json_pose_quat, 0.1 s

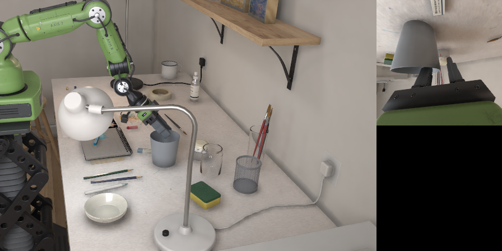R 550 -130 97, 64 -30 -71, 34 94 -8, 38. Camera 162 -1396 764, 31 84 -43, 95 -32 6
{"arm": {"position": [0.550, -0.130, 0.097], "rotation": [0.369, 0.145, 0.912, -0.104], "gripper": 0.038}}

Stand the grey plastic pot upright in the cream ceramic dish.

{"arm": {"position": [0.549, -0.130, 0.096], "gripper": 0.031}}
